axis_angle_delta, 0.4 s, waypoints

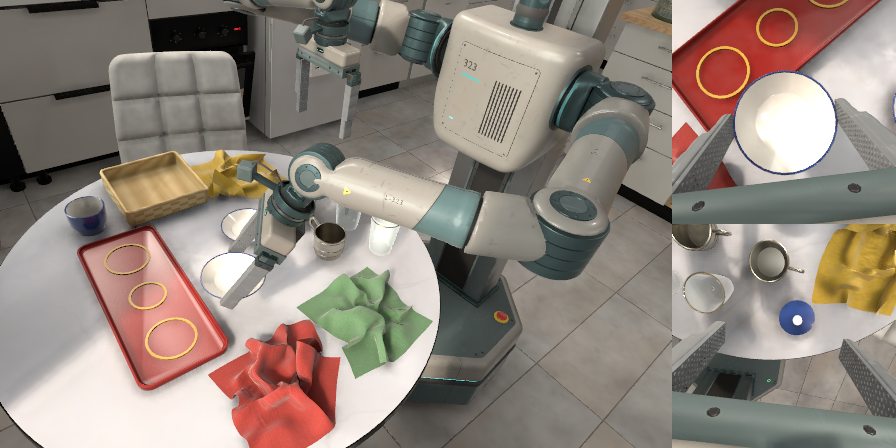R 419 -210 938, 0 0 -100, 0 -100 0, 128. L 760 -50 810, 38 -33 -87, -64 -76 1, 111. Camera 1058 428 1409, -58 -50 -64, -72 69 11

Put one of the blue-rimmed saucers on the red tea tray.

right position: 0.0 0.0 0.0
left position: 10.2 0.4 -0.2; rotation: 0.04 -0.97 0.24 0.4; gripper: 11.0
